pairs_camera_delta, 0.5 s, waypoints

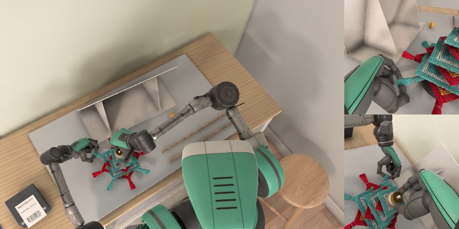R -202 140 1367, -8 47 88, -84 -51 20, 9, tips 12 30 124, 15 65 125, 7 45 63, -10 43 56, -22 42 51. L -321 172 1491, 49 54 69, -25 84 -48, 6, tips 18 -32 106, 18 -61 108, 7 -45 64, -10 -42 57, -22 -42 52. Base. Camera 2261, 8 -47 -88

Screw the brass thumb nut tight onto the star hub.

R: position x=-1 y=+1 z=-1 rotation rx=-0.4 ry=+2.4 rz=+4.2 grip=-9 thumb thumb_x=+9 thumb_y=+21 thumb_z=-7 index index_x=+3 index_y=-18 index_z=-6 middle middle_x=+0 middle_y=+0 middle_z=+0 ring ring_x=+0 ring_y=+0 ring_z=+0 little little_x=+1 little_y=-1 little_z=+1 | L: position x=+0 y=+0 z=+0 grip=-6 thumb thumb_x=+0 thumb_y=-2 thumb_z=-1 index index_x=+1 index_y=+5 index_z=-3 middle middle_x=+0 middle_y=+0 middle_z=+0 ring ring_x=+0 ring_y=+0 ring_z=+0 little little_x=+1 little_y=+0 little_z=+0 | base forward=+0 left=+0 turn_left=+0.0
